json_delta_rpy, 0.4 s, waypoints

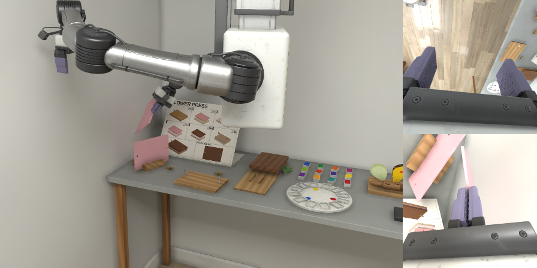R 452 -545 282, 57 15 -81, 75 29 59, 3. L 595 -18 560, 4 -6 -100, -27 -96 5, 94. Base. Camera -1 1304 774, 12 -95 -30, -99 -13 1

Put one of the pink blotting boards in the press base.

{"right": {"position": {"x": -28.6, "y": 6.5, "z": 3.0}, "rotation": {"roll": -20.5, "pitch": -5.4, "yaw": 17.1}, "grip": 0.00}, "left": {"position": {"x": -0.3, "y": 0.1, "z": -1.1}}, "base": {"forward": -0.5, "left": 0.1, "turn_left": 0.0}}
